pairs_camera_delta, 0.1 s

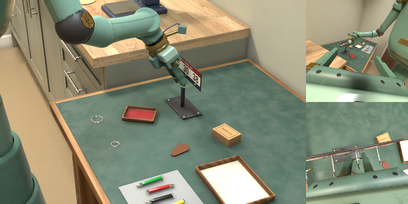R 82 -67 1541, 50 74 44, 40 26 -88, 29. L -428 -416 1679, 78 39 -50, -63 42 -66, 110. Camera 874, 0 -85 -52

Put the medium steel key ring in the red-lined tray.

R: position x=-2 y=-1 z=-2 rotation rx=+0.0 ry=+0.1 rz=-0.1 grip=-8 | L: position x=+0 y=+0 z=+0
